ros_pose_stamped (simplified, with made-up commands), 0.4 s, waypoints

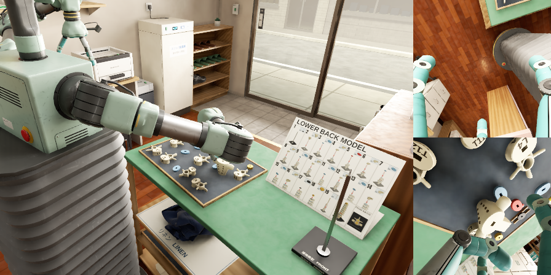R 524 -292 92, 32 -1 -95, 95 -3 32, 107, tips 0 28 99, 68 40 147, -68 39 147. L 344 294 454, 0 0 -100, 0 -100 0, 142, tips 0 82 147, 71 -41 147, -71 -41 147. Base. Camera -354 -806 778, 73 48 -49, 57 -82 3
right_pose: {position: {x: 0.5243, y: -0.2921, z: 0.0920}, orientation: {x: 0.708, y: 0.686, z: 0.115, w: 0.118}}
right_gripper: {position: 0.1075}
right_thumb: {thumb_x: 0.0000, thumb_y: 0.0275, thumb_z: 0.0991}
right_index: {index_x: 0.0682, index_y: 0.0395, index_z: 0.1468}
right_middle: {middle_x: -0.0682, middle_y: 0.0395, middle_z: 0.1468}
left_pose: {position: {x: 0.3439, y: 0.2945, z: 0.4542}, orientation: {x: 1.000, y: 0.000, z: -0.001, w: 0.001}}
left_gripper: {position: 0.1421}
left_thumb: {thumb_x: 0.0000, thumb_y: 0.0820, thumb_z: 0.1466}
left_index: {index_x: 0.0711, index_y: -0.0411, index_z: 0.1465}
left_middle: {middle_x: -0.0711, middle_y: -0.0410, middle_z: 0.1465}
base: {forward: 0.0000, left: 0.0000, turn_left: 0.000}

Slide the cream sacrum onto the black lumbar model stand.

right_pose: {position: {x: 0.5245, y: -0.2922, z: 0.0573}, orientation: {x: 0.708, y: 0.686, z: 0.115, w: 0.118}}
right_gripper: {position: 0.1068}
right_thumb: {thumb_x: 0.0000, thumb_y: 0.0267, thumb_z: 0.0979}
right_index: {index_x: 0.0687, index_y: 0.0398, index_z: 0.1468}
right_middle: {middle_x: -0.0687, middle_y: 0.0398, middle_z: 0.1467}
left_pose: {position: {x: 0.3437, y: 0.2941, z: 0.4543}, orientation: {x: 1.000, y: 0.000, z: -0.001, w: 0.001}}
base: {forward: 0.0000, left: 0.0004, turn_left: 0.000}
